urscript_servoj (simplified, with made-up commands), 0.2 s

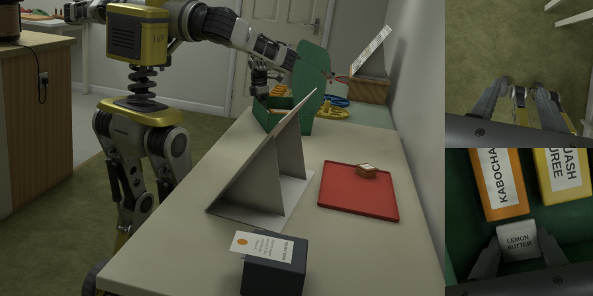R joints 67 24 -87 72 58 -80 100, 540 -161 31, 16 -18 -97, -74 -67 0, 51. L joints 44 75 -50 135 79 -84 56, 325 252 161, 11 -14 -98, 1 -99 14, 50. Torso joints 453. Base. Camera -1112 -975 542, 80 48 -36, 54 -83 10
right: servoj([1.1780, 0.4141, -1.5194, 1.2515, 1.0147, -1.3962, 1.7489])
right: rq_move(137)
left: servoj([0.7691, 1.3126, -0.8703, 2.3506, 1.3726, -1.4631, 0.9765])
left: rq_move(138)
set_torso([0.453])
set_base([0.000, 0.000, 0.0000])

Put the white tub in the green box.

right: servoj([1.1762, 0.4122, -1.5184, 1.2488, 1.0133, -1.3975, 1.7567])
right: rq_move(102)
set_base([0.000, 0.000, 0.0004])
